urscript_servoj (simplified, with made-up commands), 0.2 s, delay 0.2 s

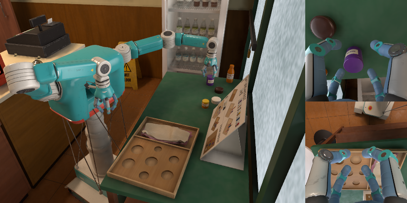R joints 128 65 -94 125 124 -78 21, 329 -163 220, 0 -1 -100, 54 84 -1, 32, tips 0 -22 123, 23 0 123, 0 23 123, -23 0 123. L joints 78 80 -79 51 -77 88 -134, 498 629 101, 0 -1 -100, -53 -85 1, 69, tips 0 41 123, 42 0 123, 0 -41 123, -41 0 123. Torso joints 350. Base. Camera 1019 -758 841, -49 68 -55, 82 57 -3
right: servoj([2.2381, 1.1409, -1.6491, 2.1869, 2.1701, -1.3585, 0.3670])
right: rq_move(190)
right: set_thumb([0.000, -0.022, 0.123])
right: set_index([0.023, 0.000, 0.123])
right: set_middle([0.000, 0.023, 0.123])
right: set_ring([-0.023, 0.000, 0.123])
left: servoj([1.3697, 1.3992, -1.3730, 0.8899, -1.3402, 1.5321, -2.3465])
left: rq_move(115)
left: set_thumb([0.000, 0.041, 0.123])
left: set_index([0.042, 0.000, 0.123])
left: set_middle([0.000, -0.041, 0.123])
left: set_ring([-0.041, 0.000, 0.123])
set_torso([0.350])
set_base([0.000, 0.000, 0.0000])

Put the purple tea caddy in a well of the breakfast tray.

right: set_index([0.023, 0.000, 0.124])
left: servoj([1.3602, 1.3615, -1.3698, 0.7059, -1.3451, 1.5522, -2.4940])
left: rq_move(114)
set_base([0.000, 0.000, 0.0002])
